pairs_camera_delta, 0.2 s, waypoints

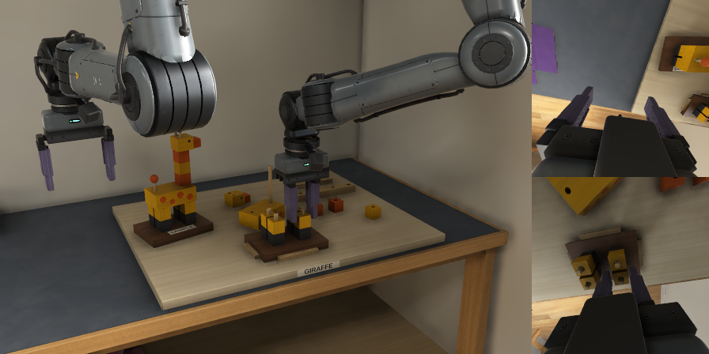R 71 71 1120, 2 95 32, 91 -15 39, 34. L -329 0 1009, 2 95 33, 90 -16 41, 94. Base. Camera 522, -2 -95 -33

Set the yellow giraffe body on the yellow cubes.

R: position x=-3 y=-28 z=-7 rotation rx=-0.1 ry=-5.2 rz=-1.8 grip=+40 | L: position x=+0 y=+0 z=+0 | base forward=+0 left=+0 turn_left=+0.0
